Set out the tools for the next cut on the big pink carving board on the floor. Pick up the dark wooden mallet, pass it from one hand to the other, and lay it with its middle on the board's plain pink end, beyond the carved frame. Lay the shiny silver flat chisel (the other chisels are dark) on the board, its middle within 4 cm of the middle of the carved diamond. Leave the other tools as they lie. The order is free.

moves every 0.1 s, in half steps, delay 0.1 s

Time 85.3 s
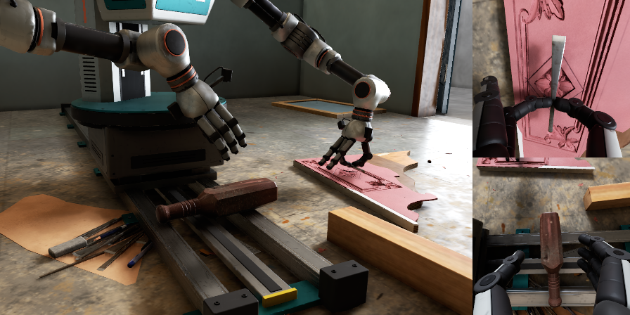C515 R491553481547585524546500411087t500447645i523551647m500551647r477551647e393485424 L587593569483598494593518532001t500513628i523411640m500494630r477411640e555499634

L500522502
L500520500
hold
L500504500500500500500
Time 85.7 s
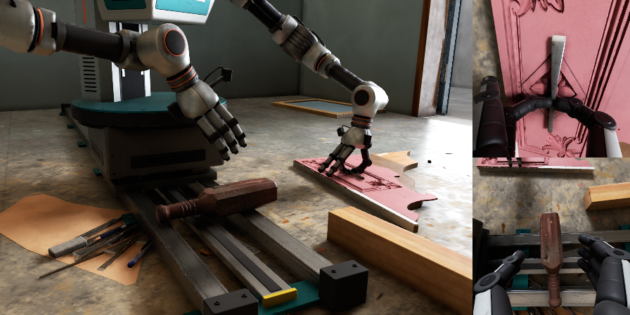C515 R491553481547585524546500411087t500447645i523551647m500551647r477551647e393485424 L587598569483598494593518532001t500512628i523411640m500494630r477411640e554501632

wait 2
L500502500t500496498m500509494
L500500500t500499500m500501500
Lt500501500m500499500
Lt500502500m500499500
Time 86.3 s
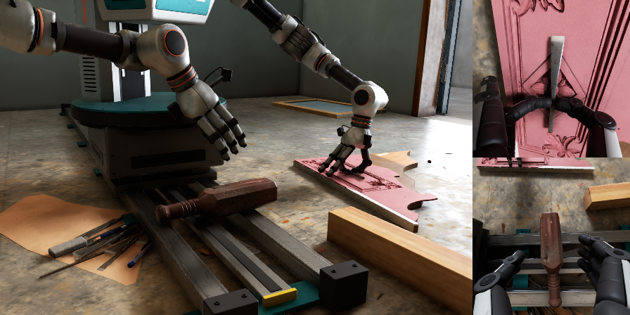C515 R491553481547585524546500411087t500447645i523551647m500551647r477551647e393485424 L587598569484598494593517532002t500513628i523411640m500492631r477411640e554501632

Lt500503500m500499499
R500504500 L500498502t500504500m500498499
R498532500 L500484502t500509502i500494496m500491500r500494496
R498562500 L500468500t500507501i500491493m500492500r500491493
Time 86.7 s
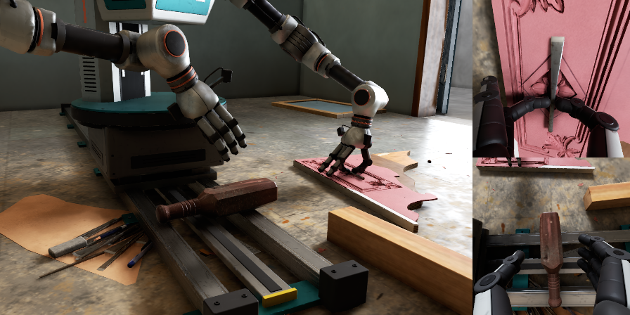C515 R491554481547585524546500411087t500447645i523551647m500551647r477551647e393485424 L587597569483598494593518532007t500515628i523411640m500490630r477411640e554501632

R498576500 L500452498500500498500t500503501
R498578500 L498440498501500496500t500499500i500495496r500495496
R498572502 L488430490502506491500i500496497r500496497
R500564500 L477426478502512487500i500496497r500496497
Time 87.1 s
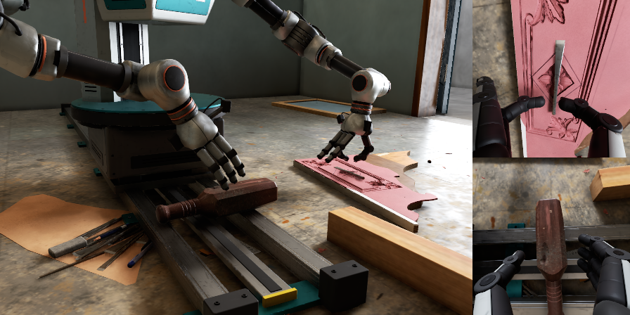C515 R491571481547585524546500411087t500447645i523551647m500551647r477551647e392492429 L587586569487599495594514531018t500520629i523406636m500483630r477406636e556497637

R500554500 L460436461498522488500i500496497r500496497
R498544500 L445450445495532493500i500496496r500496496
R498538500 L440458440493534495500i500496496r500496496
R500534498 L439460438491534498500
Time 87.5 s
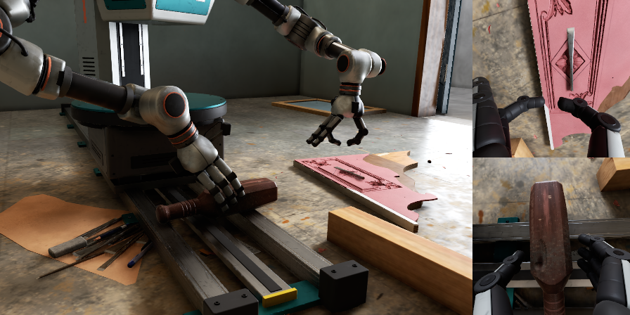C515 R491581481547585524546500411087t500447645i523551647m500551647r477551647e392499434 L579573561494600495599507516018t500519629i523402633m500483630r477402633e558492640

R500520500 L439460438491534498500i500495495r500495495
R500506500 L437460439492534500500
L439460438492534500500
L439460438490536500500
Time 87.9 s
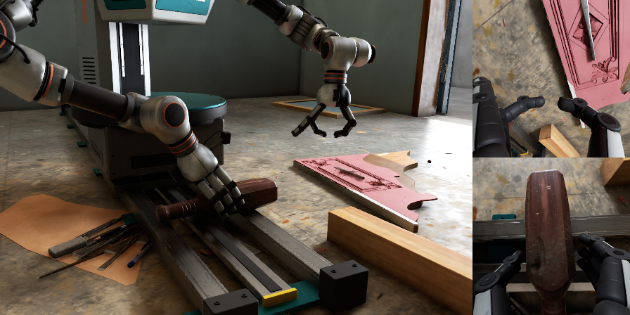C515 R491586481547585524546500411087t500447645i523551647m500551647r477551647e392501436 L563563546494599489599504486018t500519629i523402634m500483630r477402633e560492635

L440460440490534500500
L439460438490534500500
L439460436490534502500
L440462440492534501500
